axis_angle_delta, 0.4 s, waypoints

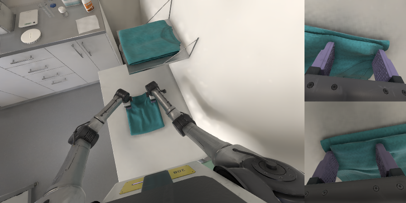R 511 -83 29, -5 0 -100, -100 -5 5, 72. L 503 126 29, -4 -1 -100, 100 4 -4, 72. Base. Head -14 72. Camera 210 -12 857, 30 -7 -95, -23 -97 0

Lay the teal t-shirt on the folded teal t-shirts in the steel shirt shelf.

right position: 0.0 0.0 -0.4; rotation: -0.22 0.77 0.60 0.7; gripper: 7.2
left position: 0.0 0.0 -0.2
base: 0.0 0.0 0.0
head: 0.0 10.9
